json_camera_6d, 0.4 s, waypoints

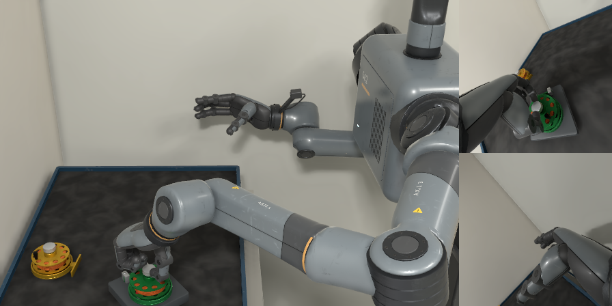R -33 -84 1435, -78 35 -52, -62 -55 56, 96, tips 17 -13 122, 29 106 123, 6 107 125, -18 107 121. L -148 215 1100, -1 88 48, 81 28 -51, 9, tips 17 -29 108, 26 -64 109, 6 -44 75, -13 -41 66. Base. Camera 783, 0 -88 -48
{"right": {"position": [-0.033, -0.084, 1.435], "rotation": [0.089, -0.756, -0.648, -0.624, -0.550, 0.556], "gripper": 0.096, "thumb": [0.017, -0.013, 0.122], "index": [0.029, 0.106, 0.123], "middle": [0.006, 0.107, 0.125], "ring": [-0.018, 0.107, 0.121]}, "left": {"position": [-0.148, 0.215, 1.100], "rotation": [0.582, -0.386, 0.715, 0.813, 0.283, -0.509], "gripper": 0.009, "thumb": [0.017, -0.029, 0.108], "index": [0.026, -0.064, 0.109], "middle": [0.006, -0.044, 0.075], "ring": [-0.013, -0.041, 0.066]}, "base": [0.000, 0.000, 0.000]}

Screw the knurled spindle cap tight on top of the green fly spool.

{"right": {"position": [-0.033, -0.084, 1.435], "rotation": [0.089, -0.756, -0.649, -0.624, -0.550, 0.556], "gripper": 0.096, "thumb": [0.017, -0.013, 0.122], "index": [0.029, 0.106, 0.124], "middle": [0.006, 0.107, 0.125], "ring": [-0.018, 0.107, 0.121]}, "left": {"position": [-0.150, 0.215, 1.101], "rotation": [0.827, -0.261, 0.498, 0.562, 0.397, -0.726], "gripper": 0.000, "thumb": [0.018, -0.036, 0.105], "index": [0.025, -0.054, 0.105], "middle": [0.006, -0.044, 0.072], "ring": [-0.013, -0.041, 0.063]}, "base": [0.000, 0.000, 0.000]}
